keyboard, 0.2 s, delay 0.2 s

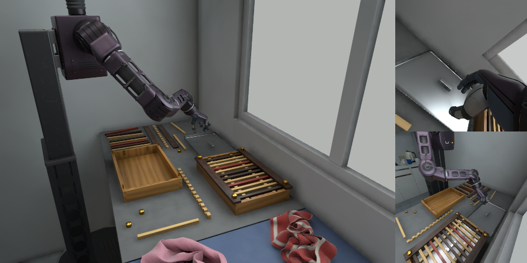R 8 499 1229, 0 100 0, 93 0 37, 38, tips 13 14 105, 20 65 105, 5 64 105, -8 34 55, -18 33 50. Base. Camera 614, 0 38 92, 100 1 0

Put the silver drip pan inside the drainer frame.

> d16 f22 w14 x1
